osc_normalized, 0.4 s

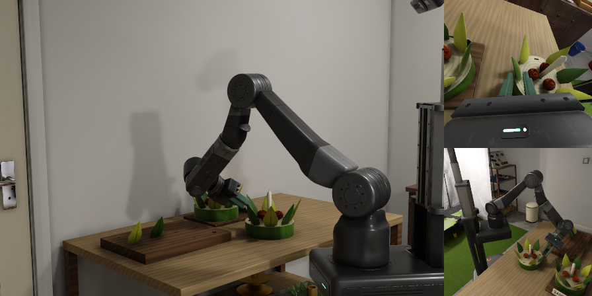R 308 -502 94, -75 -33 -58, -59 72 36, 21. Base. Camera 536 1431 533, -8 -99 -13, -100 8 -1

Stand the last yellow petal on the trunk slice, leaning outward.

[0.095, 0.060, 0.101, 0.065, -0.251, -0.025, 0.62, 0.000, 0.000, 0.000]
